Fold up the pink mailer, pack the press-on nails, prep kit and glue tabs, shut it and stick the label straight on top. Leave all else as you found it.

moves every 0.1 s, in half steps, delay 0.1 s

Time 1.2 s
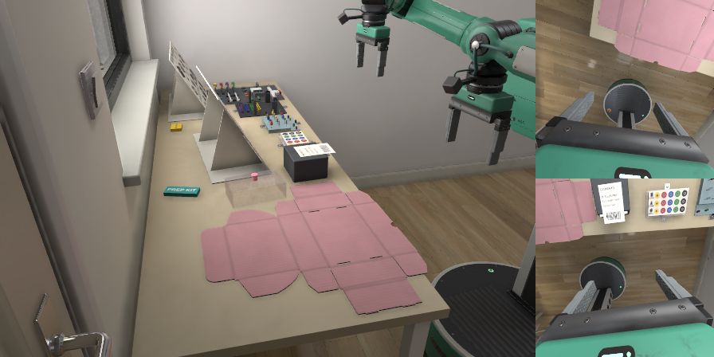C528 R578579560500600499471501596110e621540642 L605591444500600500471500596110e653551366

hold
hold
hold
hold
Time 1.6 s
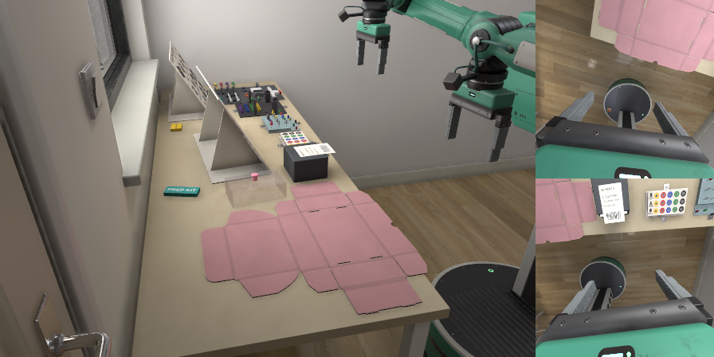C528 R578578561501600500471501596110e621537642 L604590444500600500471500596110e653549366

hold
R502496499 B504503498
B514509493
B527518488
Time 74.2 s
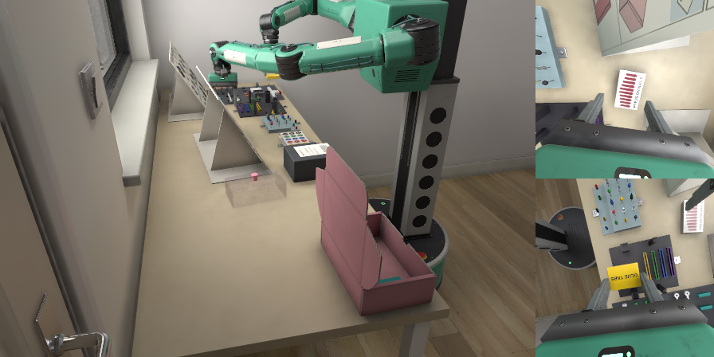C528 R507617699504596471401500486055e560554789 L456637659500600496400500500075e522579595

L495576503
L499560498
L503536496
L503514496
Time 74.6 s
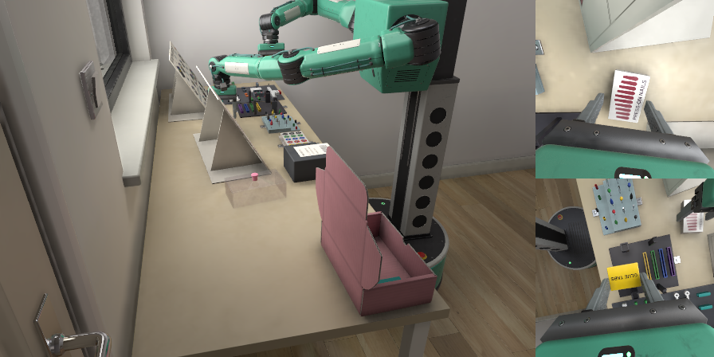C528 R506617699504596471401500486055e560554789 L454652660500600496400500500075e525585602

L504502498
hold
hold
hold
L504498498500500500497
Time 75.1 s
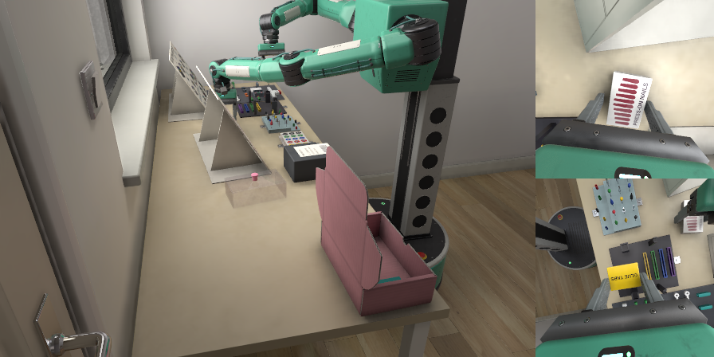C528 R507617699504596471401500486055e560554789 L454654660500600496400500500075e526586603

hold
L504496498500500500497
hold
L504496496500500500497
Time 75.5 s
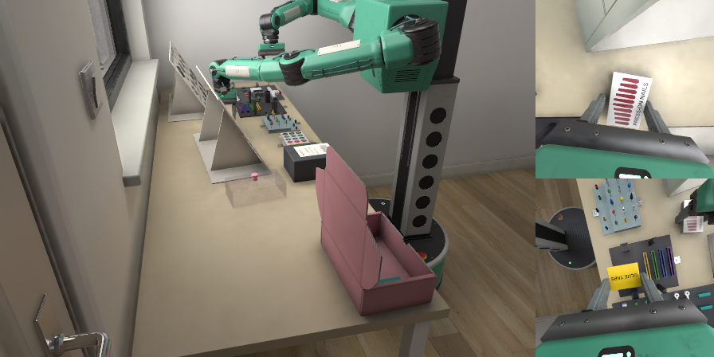C528 R507617699504596471401500486055e560554789 L454654660500600496400500500069e526586603

L505498497
L504498498500500500497
L504498498
L504496498501500502497
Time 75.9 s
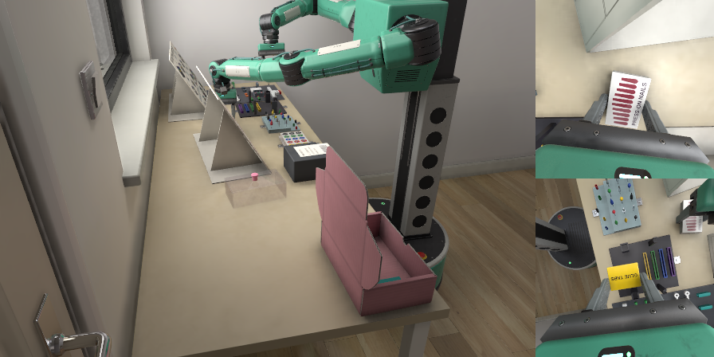C528 R507617699504596471401500486055e560554789 L454654660500600496400500500063e526586603

hold
L504498496500500500497
hold
L504474498
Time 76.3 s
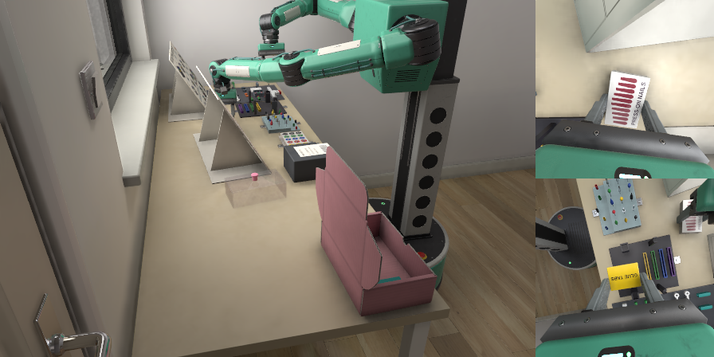C528 R507617699504596471401500486055e560554789 L454654660500600496400500500060e526587603

L504430498500502500500
L504408498500512500500e486454485
L503416496500526500500
L506430495500534500500
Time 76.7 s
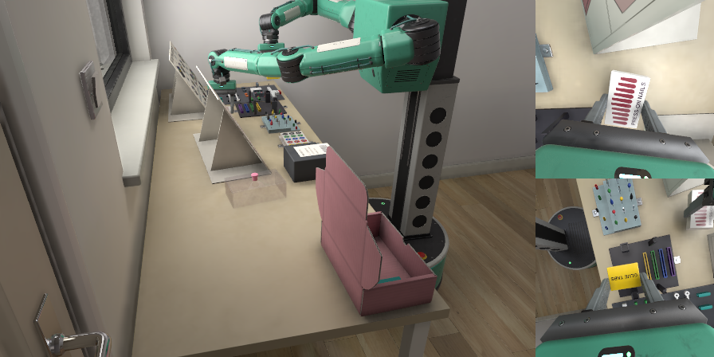C528 R507617699504596471401500486055e560554789 L454642660500600496400500504060e523581599

L510436493500538500500
L521444488500538500500
L534452479502538499500
L546466471501538497500
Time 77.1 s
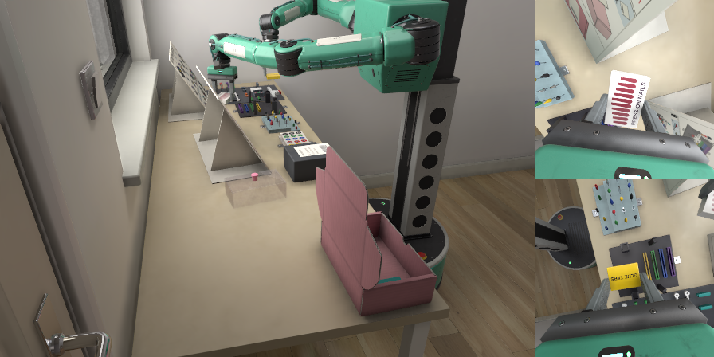C528 R507617699504596471401500486055e560554789 L456628659498600496405500532060e521575592

L551480468500538500500e493498432
L555492466500538500500
L554496464499538498500
L553500462499538498500
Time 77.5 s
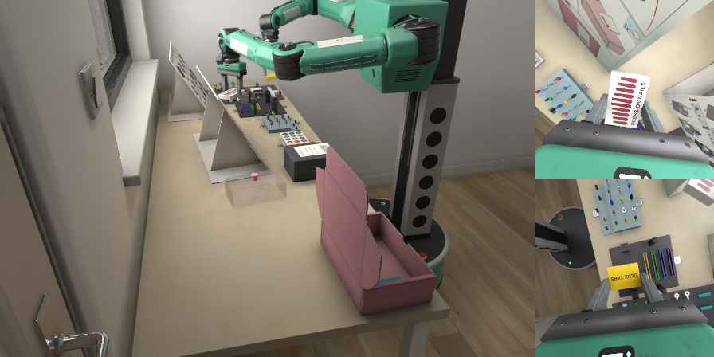C528 R507617699504596471401500486055e560554789 L466623652497600497419499558060e519575576

L551500459501538497500
L548500454501538497500
L542500450500536500500
L539500447500536500500
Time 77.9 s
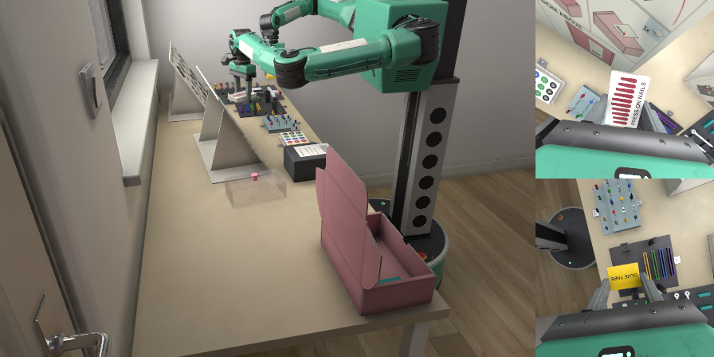C528 R507617699504596471401500486055e560554789 L477624644497600498439500579060e520577561

L534498447499538498500
L530498445499538498500e513496442
L530498443499538498500e515492441
L529500441500534500500
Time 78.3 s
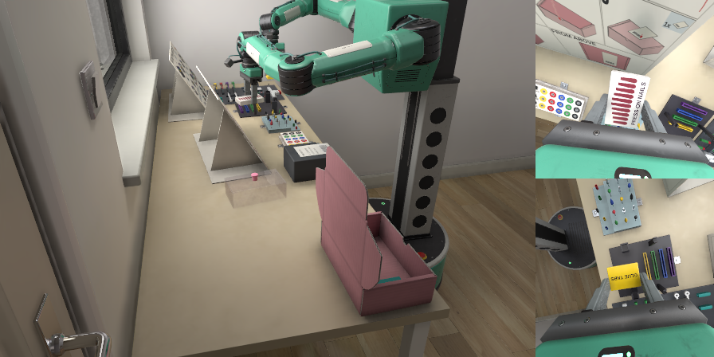C528 R507617699504596471401500486055e560554789 L484624632496600499464500593060e523578547

L530504438500528500500
L523506453499520498500
L512502479
L504500496
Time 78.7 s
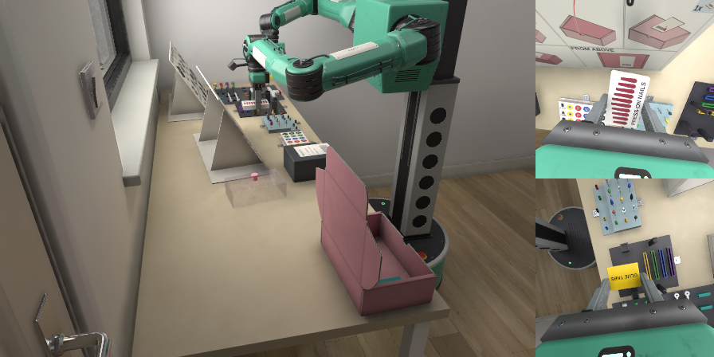C528 R507617699504596471401500486055e560554789 L490625620496600499485500599060e528578535

hold
hold
hold
hold
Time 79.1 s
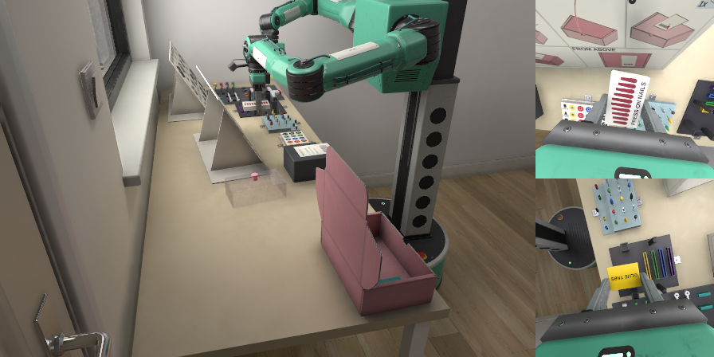C528 R507617699504596471401500486055e560554789 L490625620497600499486501599060e528578534

B499503500
B498508500
B498514501
B497520501
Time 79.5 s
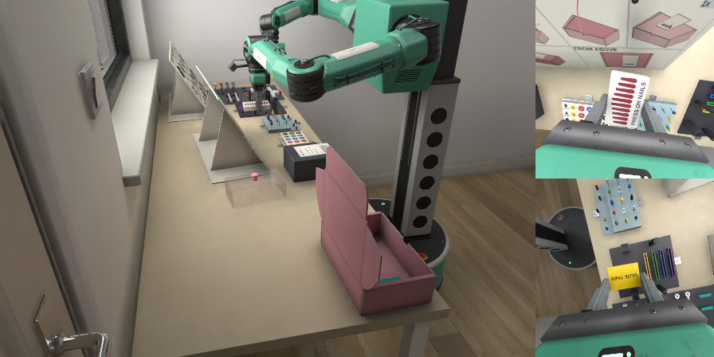C528 R507618698504596471401500486055e561554787 L490625619497600499486501599060e529578533

B495526502
B494531502
B493536502
B492541502
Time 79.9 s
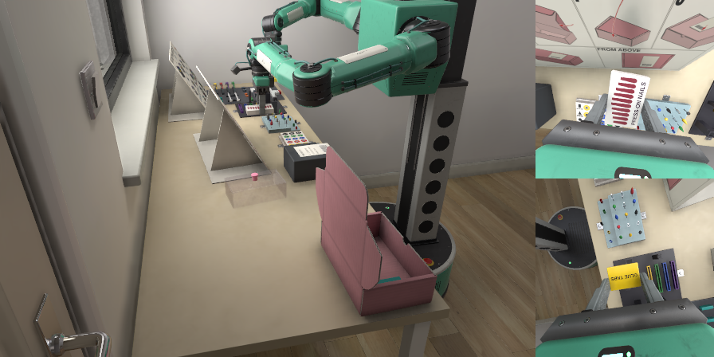C528 R510617686504596471401500485055e563554776 L494625607497600499485501599060e533578521

B491546503
B491550503
B490554503
B489557503
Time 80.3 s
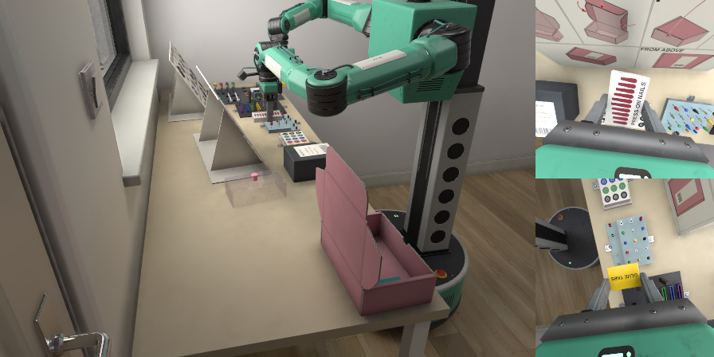C528 R516617666505596471401500485055e569554757 L501625587497600499485501599060e540578502

B488561504
B488564504
B488566504
B487568504
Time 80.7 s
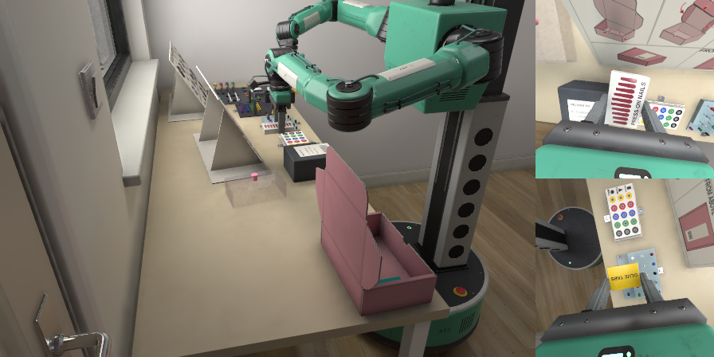C528 R525617640505596471401500484055e576554730 L510625560497600499484501599060e550578475

B486570504
B486571505
B487571505
B487571504
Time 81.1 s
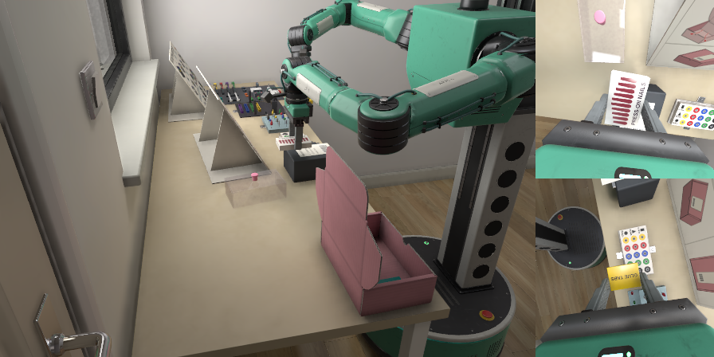C528 R535617608505596471402500482055e585554700 L521625528497600499482501598060e563578444

B486571504
B486570504
B487569504
B488567504
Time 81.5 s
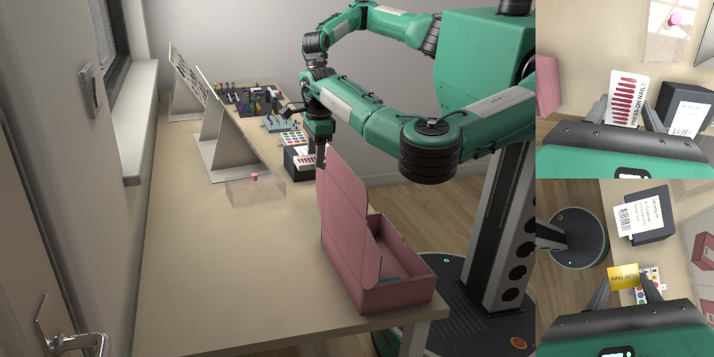C528 R545617577506596472402500481055e595554669 L533625497497600499481501598060e575578414

B488565504
B488562504
B488559504
B489555503
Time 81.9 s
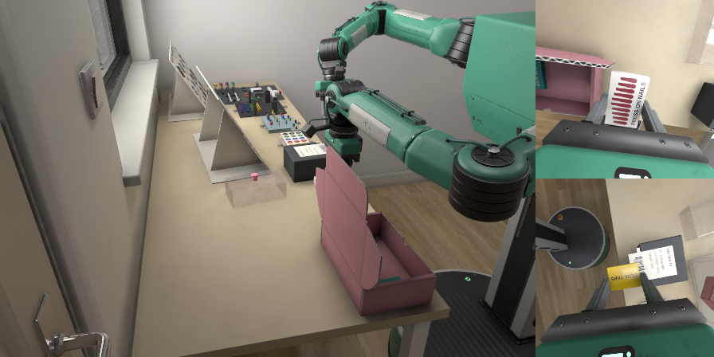C528 R555617548506596472402500480055e604554641 L544625468497600499480501598060e587578385

B491551503
B491547503
B492542503
B493537502
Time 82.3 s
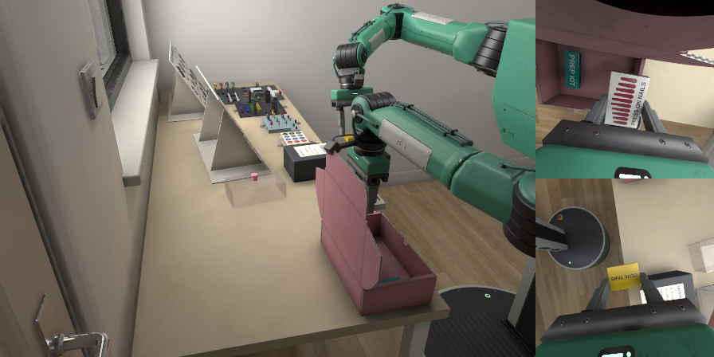C528 R564617525506596472402500479055e611554619 L553625445497600499479500598060e597578363

B494532502
B495527502
B496522501
B497516500
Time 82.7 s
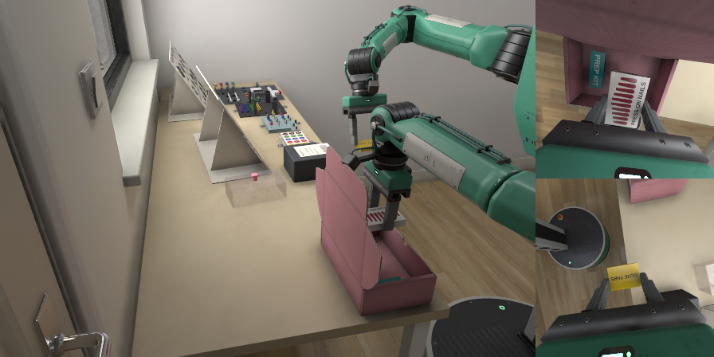C528 R569617512506596472402500478055e616554605 L559625432497600499478500598060e604578348

B498510501
hold
hold
hold
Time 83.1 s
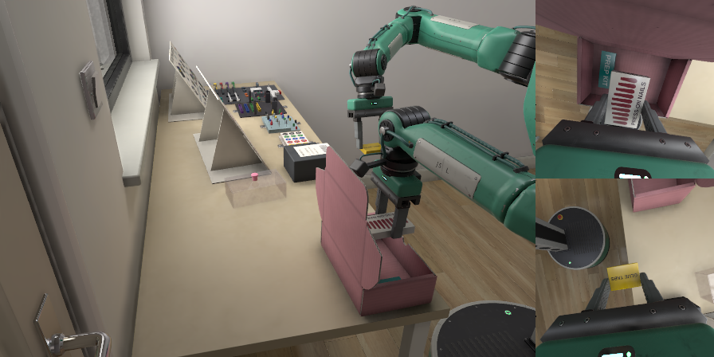C528 R571617506506596472402500478055e617554600 L561625425497600499478500598060e606578344

hold
hold
hold
hold
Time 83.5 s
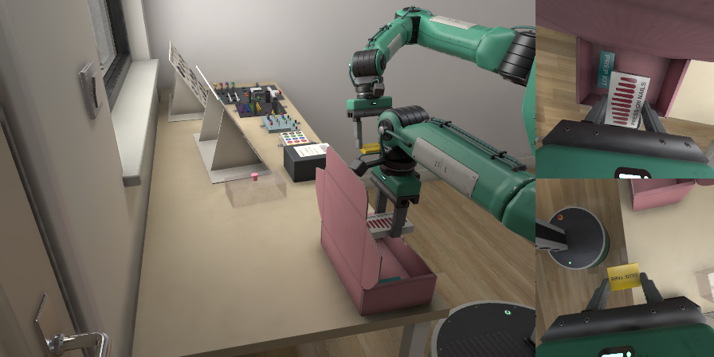C528 R571617506507596472402500478055e617554600 L561625426497600499478501598060e606578344

hold
R462514478 L475536499500502500500
R423530458500502500500 L453576496501504502500
R405536449 L464602495500504500500
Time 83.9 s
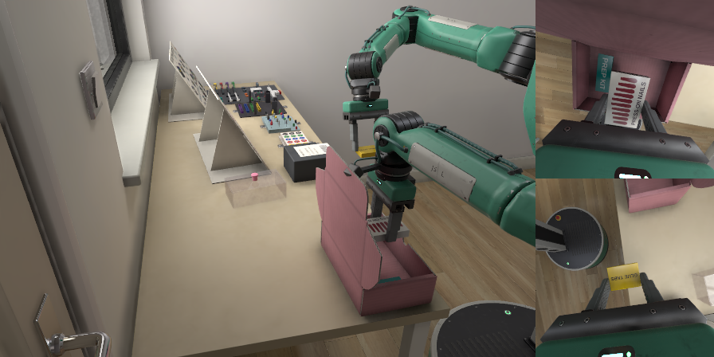C528 R568618505506596471402500478055e614553598 L559628426497600499479501598060e606580345

R411534451501504502500e421492436 L487604497
R434524461e440494447 L502584499e508540507
R456514475e459498462 L506558499e507526505
R480504487 L504528500501500502500e505514502
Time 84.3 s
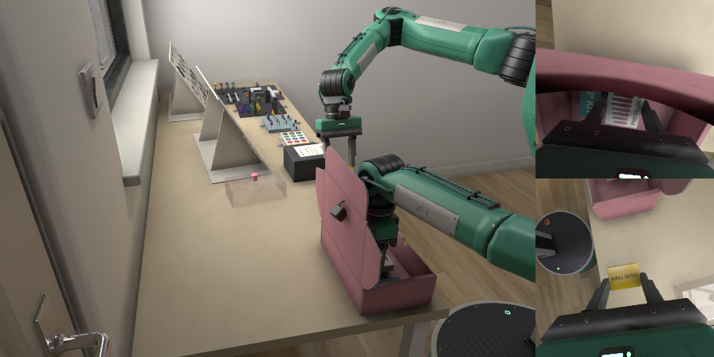C528 R548627494506596472402500480055e597552585 L554651425497600499480501598060e606590348

R496500496 Le501506502
L502500499
hold
hold
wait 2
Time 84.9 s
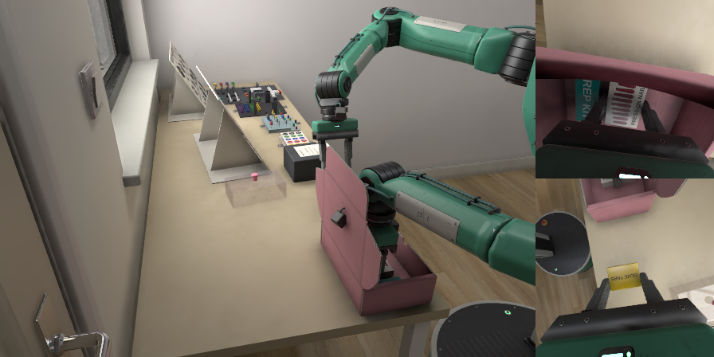C528 R546627493506596472402500480055e595552583 L554653426496600499480500598060e607591348

R503496496
L502500499
hold
hold
L502500499500500500509
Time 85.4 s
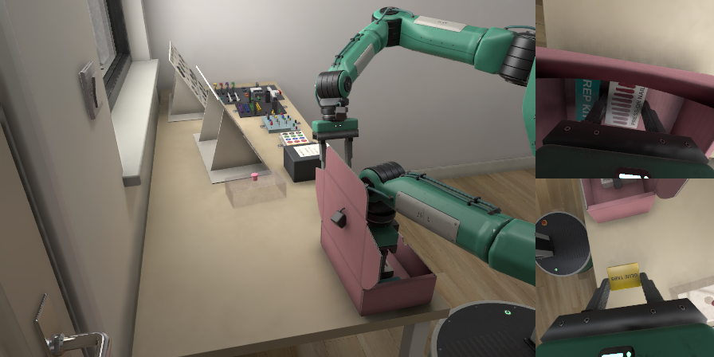C528 R546627493506596472402500480055e595552583 L554653426496600499480500598060e607591348

hold
L502498499
hold
L502472499
